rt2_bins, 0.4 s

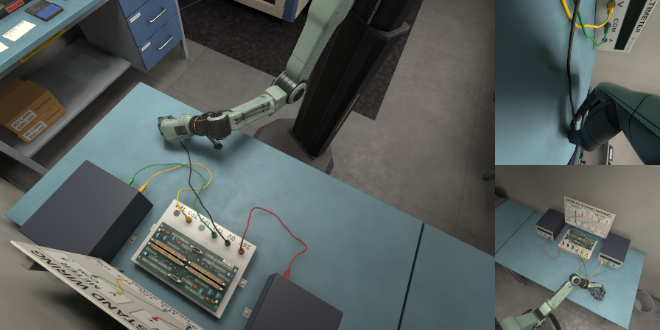R 652 -103 14, -4 -84 -54, 100 -5 1, 10, tips 19 36 148, 21 77 150, 8 53 89, -14 48 80. Base. Camera 716 510 816, -26 -36 -90, -86 51 4

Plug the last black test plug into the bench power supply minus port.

0 128 128 128 129 128 128 246 128 132 128 128 124 128 128 128 128 128 128 128 128 128 128
